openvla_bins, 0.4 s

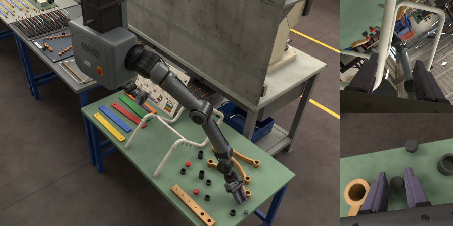R 382 465 1870, 43 90 8, -76 41 -51, 30. L -111 -43 2241, 72 57 -39, 57 -81 -14, 56. Base. Camera 1593, 3 -75 -66

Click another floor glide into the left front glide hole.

128 128 128 128 128 128 0 128 128 128 128 128 128 152 128 128 128
